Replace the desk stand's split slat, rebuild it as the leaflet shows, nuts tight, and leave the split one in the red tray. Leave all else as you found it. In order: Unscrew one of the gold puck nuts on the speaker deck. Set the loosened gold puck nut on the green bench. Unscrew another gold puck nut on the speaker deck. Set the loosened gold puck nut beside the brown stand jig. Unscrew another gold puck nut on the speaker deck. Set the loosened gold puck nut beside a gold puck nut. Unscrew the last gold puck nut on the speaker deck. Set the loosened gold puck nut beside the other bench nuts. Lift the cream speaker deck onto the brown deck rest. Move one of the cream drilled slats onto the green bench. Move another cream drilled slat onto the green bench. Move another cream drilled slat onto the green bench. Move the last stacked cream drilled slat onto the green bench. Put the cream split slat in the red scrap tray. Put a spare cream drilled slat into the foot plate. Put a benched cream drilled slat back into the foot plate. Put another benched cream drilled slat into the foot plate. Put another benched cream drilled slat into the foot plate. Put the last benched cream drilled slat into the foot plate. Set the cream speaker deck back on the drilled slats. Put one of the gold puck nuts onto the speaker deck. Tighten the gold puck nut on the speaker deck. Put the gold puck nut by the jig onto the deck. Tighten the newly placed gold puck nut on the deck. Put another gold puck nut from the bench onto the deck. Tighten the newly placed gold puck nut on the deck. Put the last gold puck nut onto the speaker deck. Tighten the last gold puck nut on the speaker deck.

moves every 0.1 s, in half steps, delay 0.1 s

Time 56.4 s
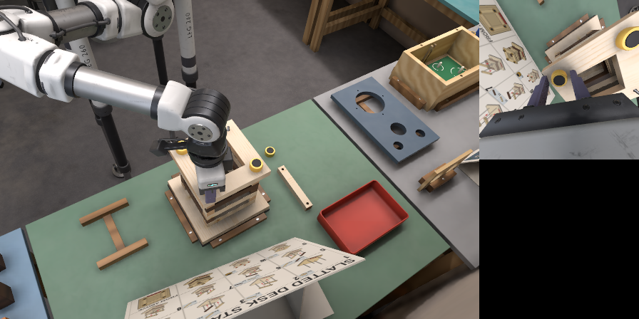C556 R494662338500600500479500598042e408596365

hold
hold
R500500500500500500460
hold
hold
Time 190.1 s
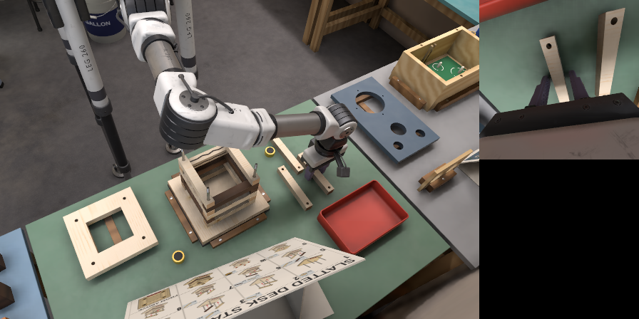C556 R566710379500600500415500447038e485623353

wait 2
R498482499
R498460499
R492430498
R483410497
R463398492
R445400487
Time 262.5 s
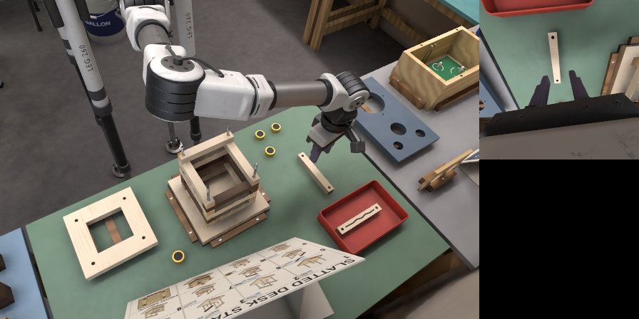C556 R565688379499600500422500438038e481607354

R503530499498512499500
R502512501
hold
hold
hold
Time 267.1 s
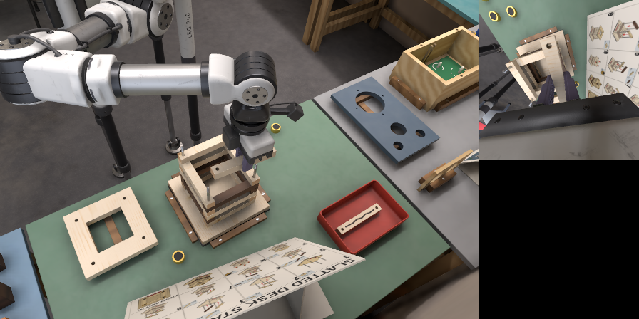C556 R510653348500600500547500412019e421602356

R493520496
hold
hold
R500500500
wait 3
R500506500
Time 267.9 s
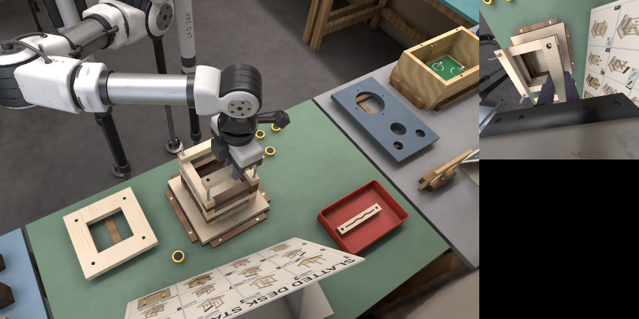C556 R507656346500600500553500415019e417605357

R499514502
R499516502
R500512500
R500510500
R502510501
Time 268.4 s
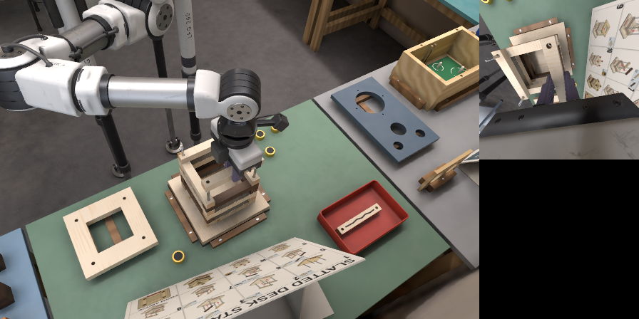C556 R507659346500600500552500415019e417606357

R500508500
hold
hold
hold
R500516500
R500534500
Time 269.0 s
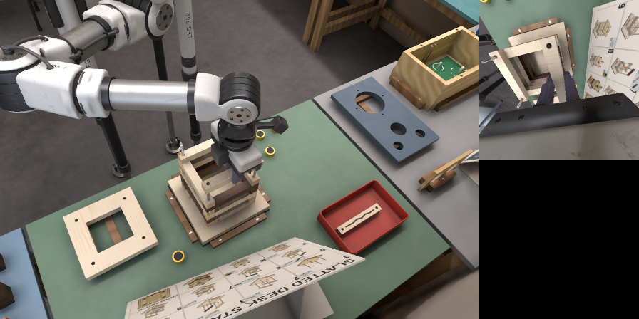C556 R507661346500600500553500415019e417607357

R500548500
R500550500
R500542500
R500530500500500500519
R500516500
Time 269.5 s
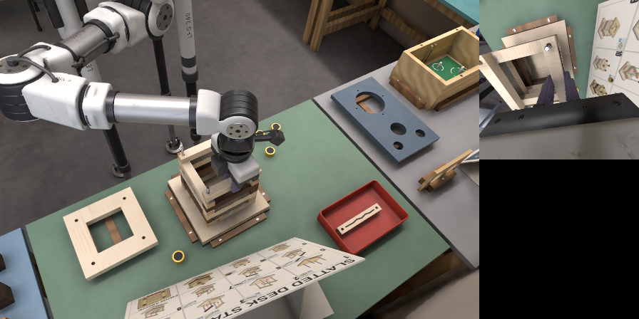C556 R507671346500600500553500415019e417612356

hold
hold
hold
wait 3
R500482500
R500464500
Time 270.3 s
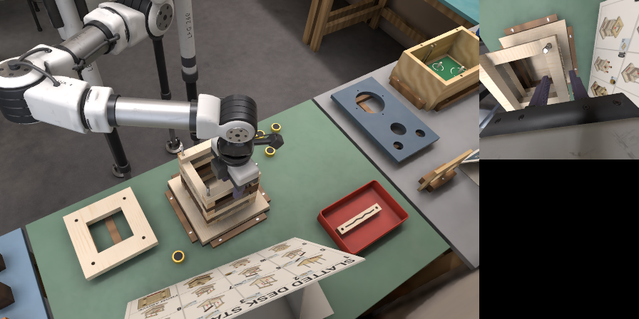C556 R507673346500600500553500415038e417612356

R500438500
R498426499500500500524
R489430495
R474450489
R445474476
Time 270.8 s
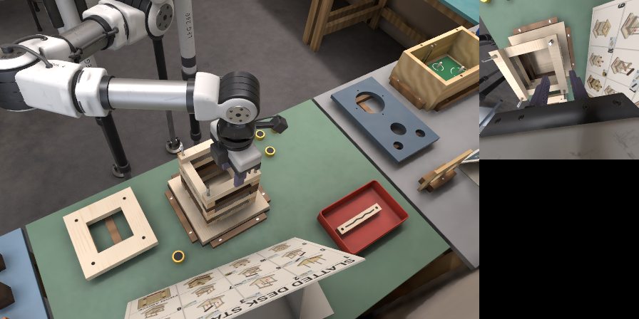C556 R506659346500600500553500415038e416606357

R420490463
R400504456
R395512453
R394518452
R394522452
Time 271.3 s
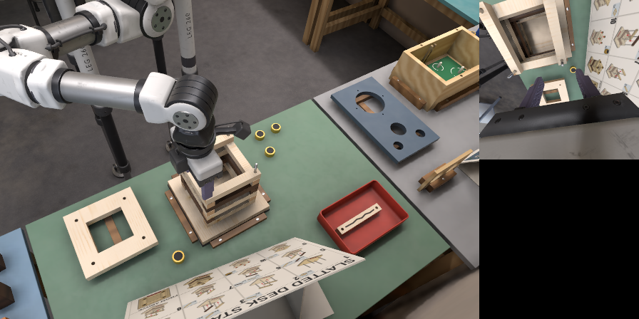C556 R487656337500600500553500415062e401607366

R395526453
R396532455
R400544456
R407556457
R418572462
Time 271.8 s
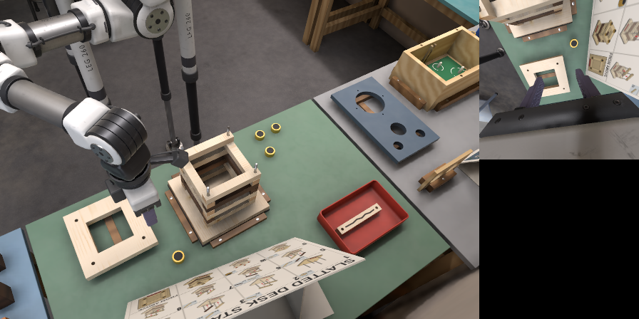C556 R458665324500600501553500415062e385616379

R430584469
R448592478
R467592485
R484574492
R493552496e498534503
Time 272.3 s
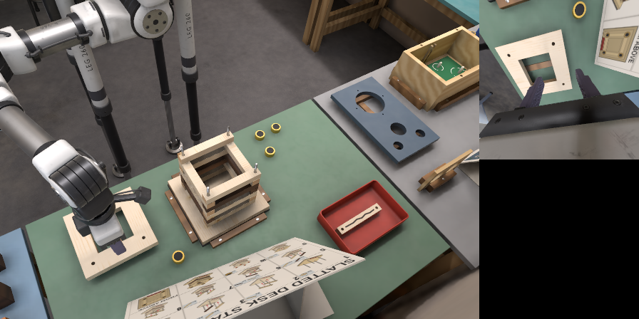C556 R445684318500600501553501415062e381625382

R498526499498500499500
R500512500
hold
hold
hold
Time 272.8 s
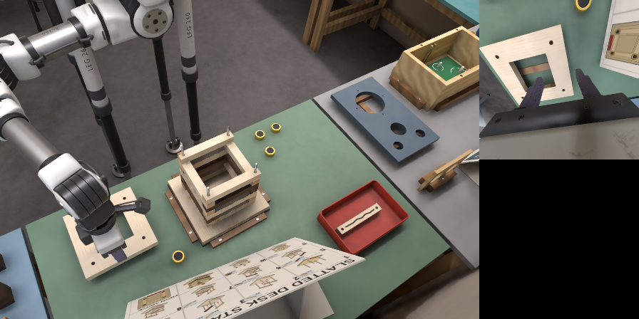C556 R444692318500600500553500415062e381630383

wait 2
R500516500
R499532497
R499548497
R501550498
R501548498
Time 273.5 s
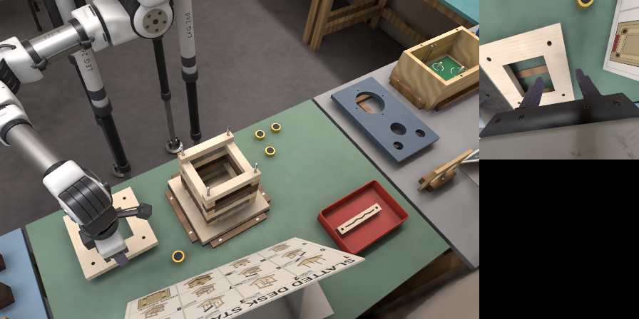C556 R444698317500600500553500415062e381632383

R500538500
R500524500
hold
hold
R500498500500500500460
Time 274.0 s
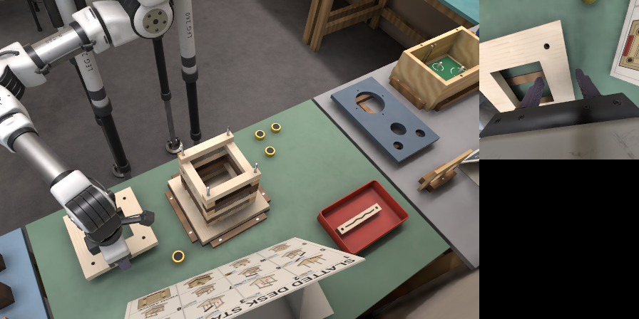C556 R444705317500600500553500415062e382636383

R500500500500500500460
R500500500500500500460
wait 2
R500500500500500500460
R500500500500500500460
R500500500500500500490
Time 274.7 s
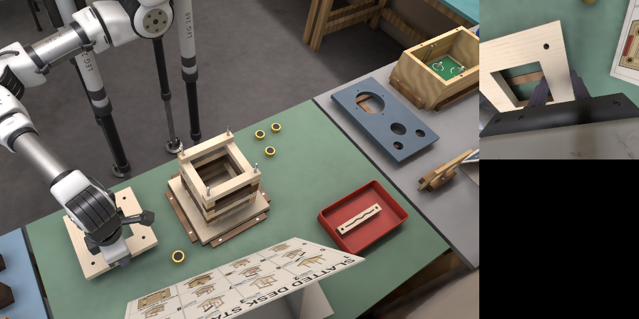C556 R444705317500600500553500415042e382636383

R500500500500500500490
R500500500500500500490
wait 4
R500484500
R500464500
R500432500
R500408500
R503392502
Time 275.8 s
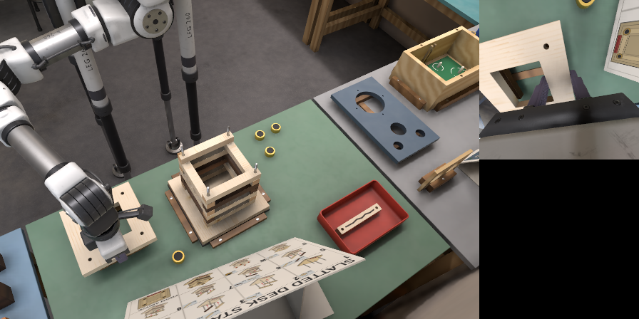C556 R444694317500600500553499415042e381630383

R509386505
R522388511e507450492
R536392515
R552402522
R565410528
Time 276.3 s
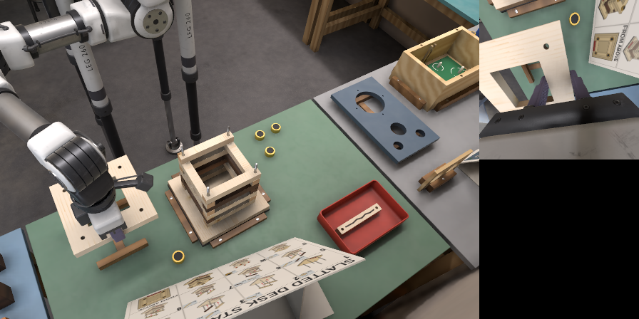C556 R449669319500600500552499415042e382619382

R581428535
R590444541
R600460544
R602472544
R606482546
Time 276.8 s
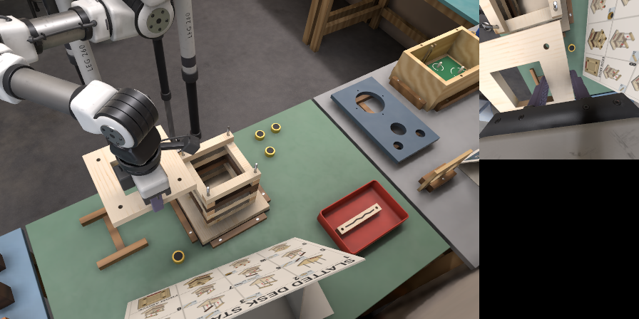C556 R471654329500600500552499415042e391609374

R606488546502498501500
R607492547
R606496546
R600506544
R585514538
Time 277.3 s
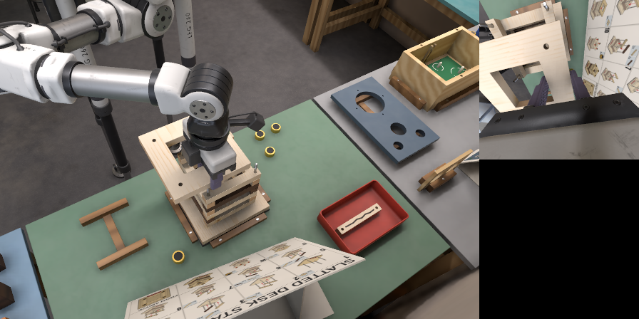C556 R497652340500600500553500415042e408603362

R557522525
R528526512
R507520504
hold
R502500501
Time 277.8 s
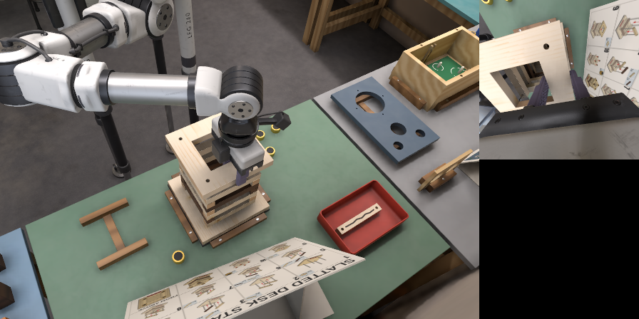C556 R507657345500600500553500415042e418604357

hold
R500500500
hold
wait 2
R499508502
R499516502502502501500
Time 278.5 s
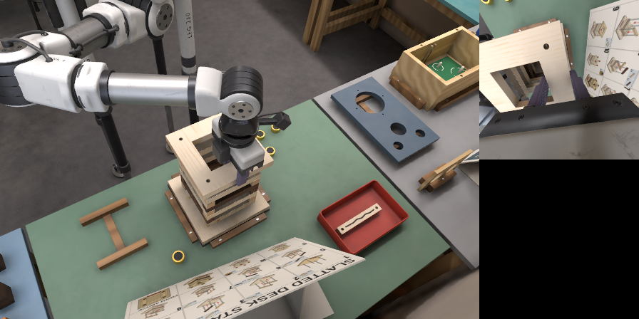C556 R508657345500600500553500415042e418604357

R500520500
R500516500
hold
R499502502
hold
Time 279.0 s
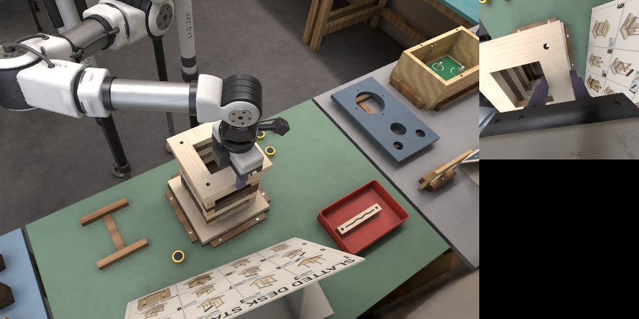C556 R507661345500600500552500415042e418606357

hold
R500510500
R500520500
R502526501
R500526500
R499522502
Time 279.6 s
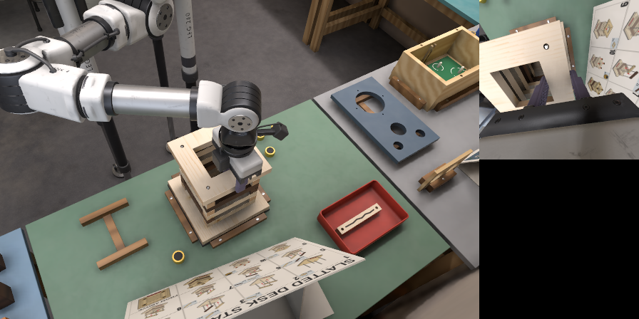C556 R508665345500600500552500415042e418607356

R499518502500500500521
R500510500
R500504500
hold
hold
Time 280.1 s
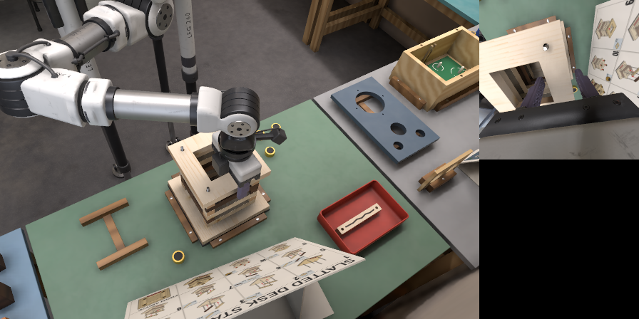C556 R507668345500600500552500415063e417609356

hold
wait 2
R500484500
R500464500500500500480
R501436503
R504424509
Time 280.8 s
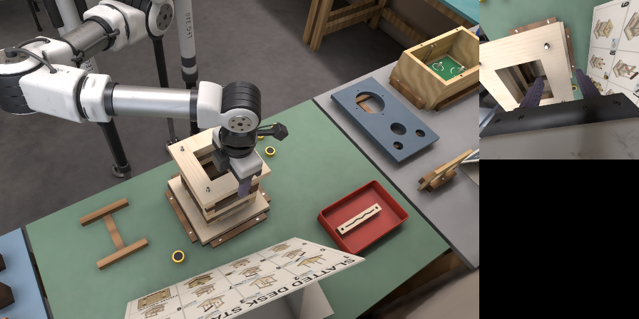C556 R508663345500600500552500415063e418607356

R517436529
R531464554
R544500578
R548528590
R552544595
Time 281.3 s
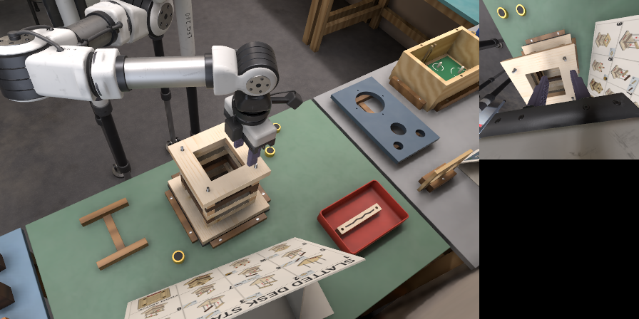C556 R514654357500600500552500415043e422600356

R552548595
R552548595
R551548594
R550552591e583516483
R547560587
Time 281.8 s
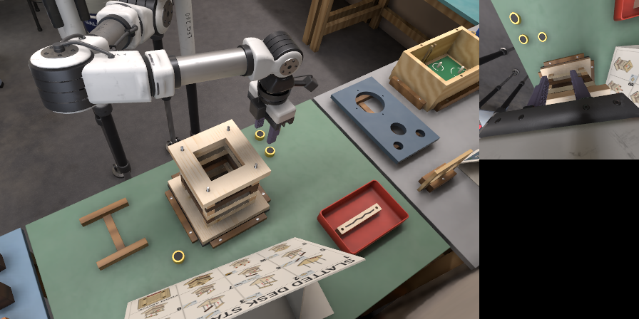C556 R527666381500600500552500415043e440600352

R540578576
R534592560
R521600539
R511596521
R503576507
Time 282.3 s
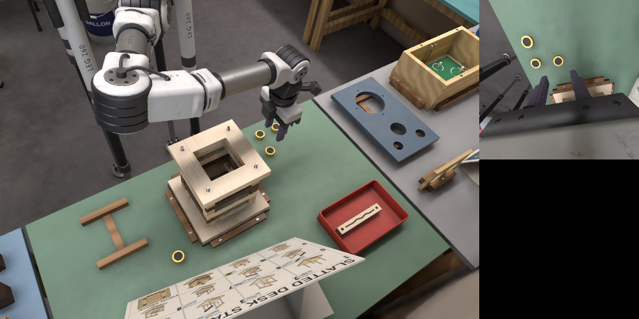C556 R535690396499600500553500415043e461611349

R501552503
R500526500
R500510500
hold
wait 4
R500516500
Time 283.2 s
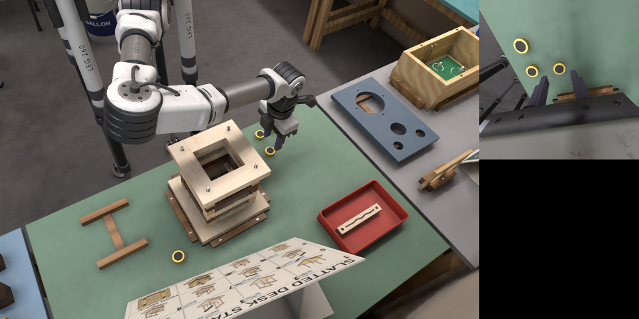C556 R536697396500600500553500415043e463615348

R500534500
R500548500
R502550501
R500546500
R500538500
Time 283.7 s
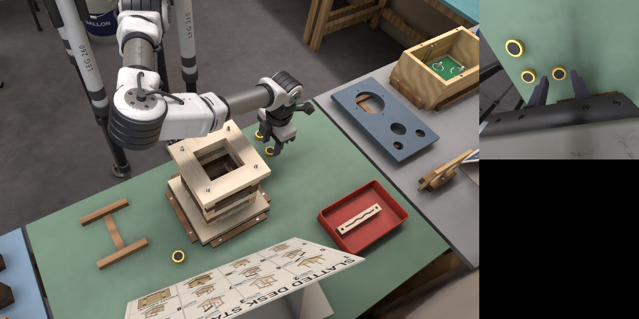C556 R536706396500600500553500415043e465620348

R500524500
hold
hold
R500498500500500500460
R500500500500500500460
R500500500500500500460
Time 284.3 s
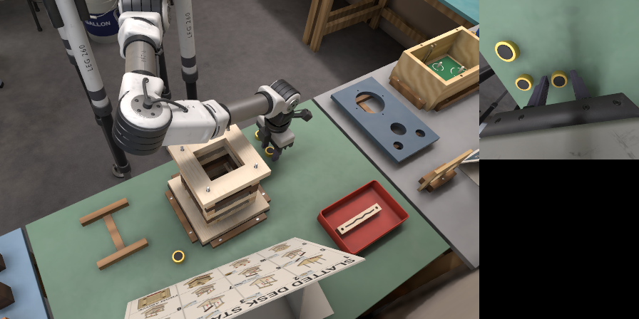C556 R536710396500600500553500415043e465622348

hold
R500500500500500500461
hold
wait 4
R500484500500496500500
R500464500500488500500
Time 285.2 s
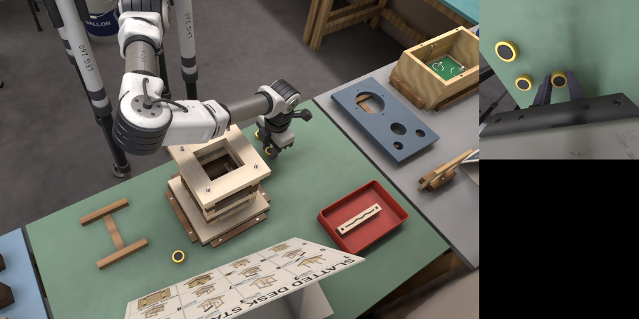C556 R536710396500600500553500415029e465622348

R499436497500460500500e484464500
R495416497500432500500
R491400495500408500500
R485396493500396500500
R478398489500394500500
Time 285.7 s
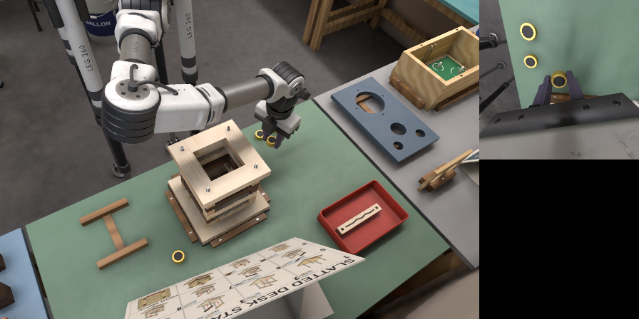C556 R535694396500600500582500443029e461612348

R470404484500396500500
R460406478500400500500
R449408472500402500500
R437416464499404502500
R428426461499402502500
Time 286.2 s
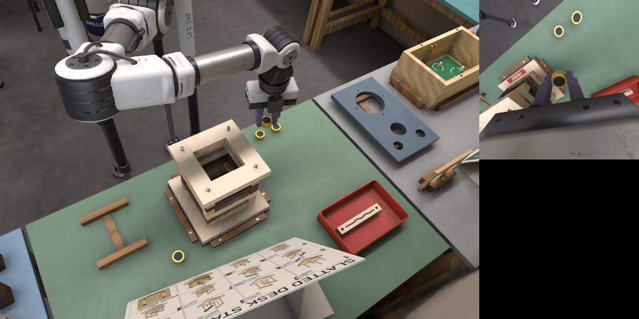C556 R527669391501600500596499528029e446603350

R424440459499396502500
R427452458500394500500
R436468463500404500500
R446482469499420502500
R463504480499444502500
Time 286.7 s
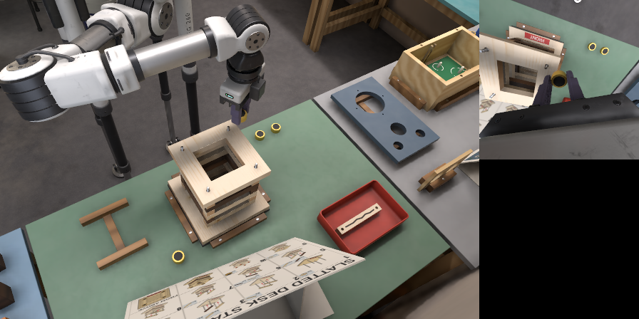C556 R509655382501600500541499591029e423609354

R481520489499464502500
R493520496499482502500
hold
hold
hold
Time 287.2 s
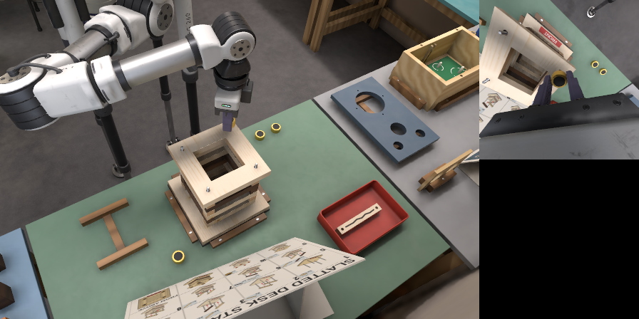C556 R504657379500600500513500599029e419615354

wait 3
R500508500501494498500
R499514502501488498500
R499518502500490500500
R500516500
R500510500
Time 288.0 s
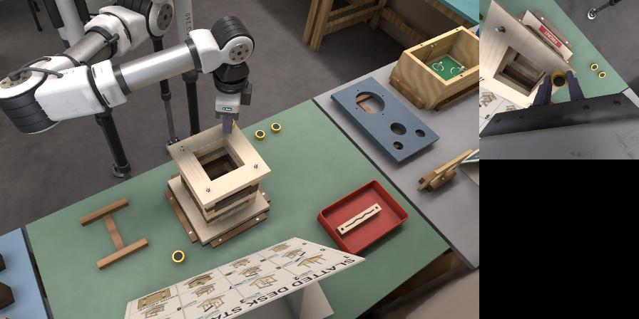C556 R504660379500600500507500600029e418617354

hold
hold
R500504500
R500510500500508500500
R500510500502546501500
R500504500502588501500
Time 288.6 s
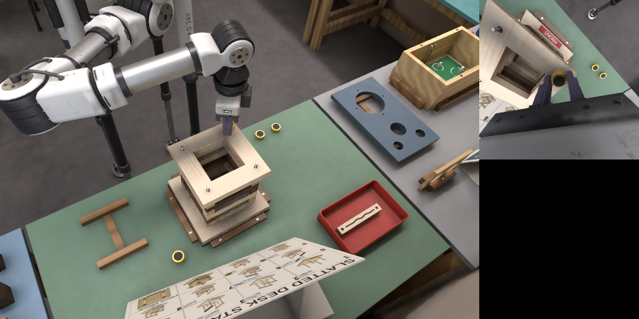C556 R504662379500600500509500600029e418619354

R500502500500614500500
R502502501500620500500
R502502501500620500500
R502502501500620500500
R502502501500622500500
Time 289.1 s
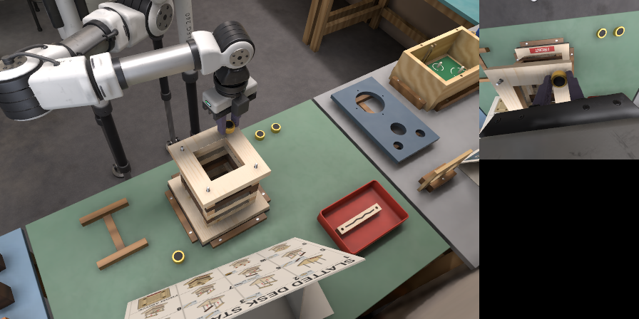C556 R504662379500600500583500556029e417610356

R502502501500622500500
R502502501500620500500
R502502501500620500500
R502502501500620500500
R500502500500622500500e497486505
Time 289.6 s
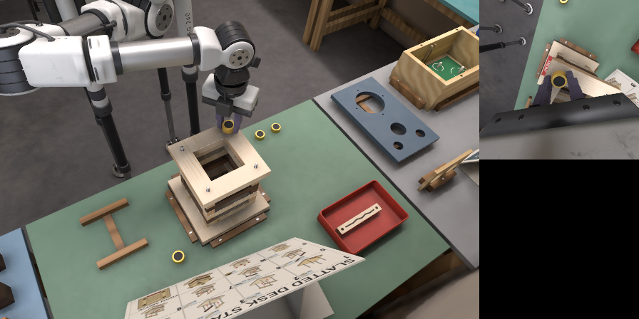C556 R504662379500600500585500447029e416596360

R500502500500620500500
R501502498500620500500e497504498
R500502500500620500500e500500500
R500502500500622500500e500512496
R500502500500622500500e498502499
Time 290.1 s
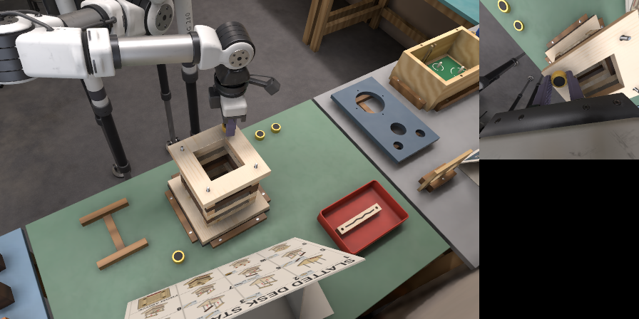C556 R504662379500600500508500400029e416596361

R500502500500620500500e499496502
R500502500500620500500e500500500
R500502500500620500500e500500500
R500502500500622500500e499508497
R500502500500622500500e498502499
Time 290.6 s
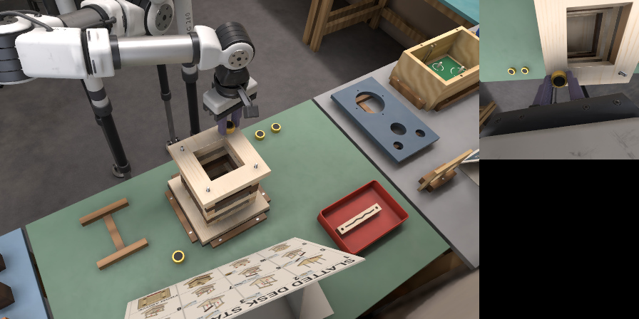C556 R504662379500600500413500451029e416596361

R500502500500620500500e498510496
R500502500500620500500e499494502
R500502500502620501500e498504499
R499502502500614500500e499498502
R500502500500576500500
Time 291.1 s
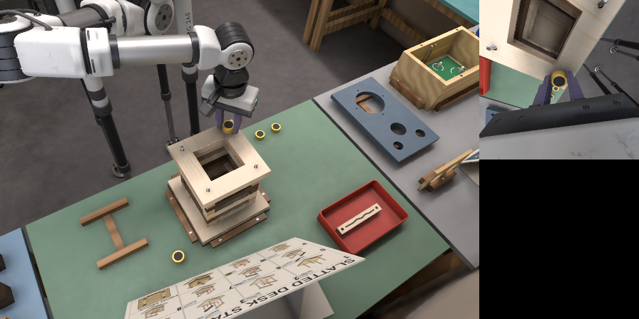C556 R504662379500600500409500541029e415596361

hold
hold
R500502500
hold
R500502500500500500513
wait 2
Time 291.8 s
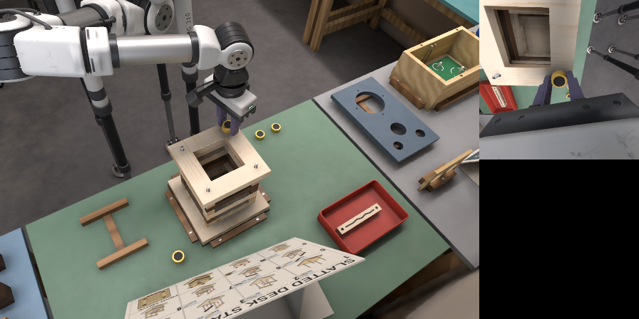C556 R504662379500600500428500569029e415595361

hold
hold
hold
R500500500500474500500
R500500500500430500500
R500500500500396500500
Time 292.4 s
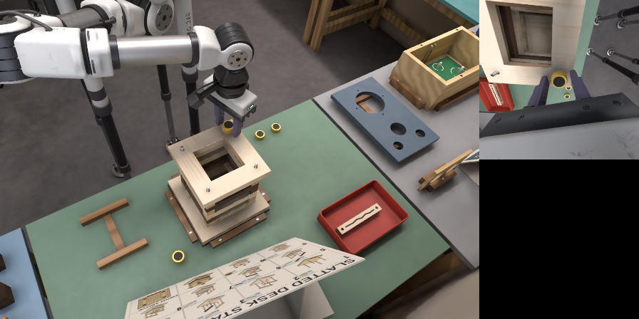C556 R504662379500600500420500560042e415596361

R500500500500382500500
R500500500500380500500e503550483
R502500501500380500500
R502500501500380500500
R501500498500378500500
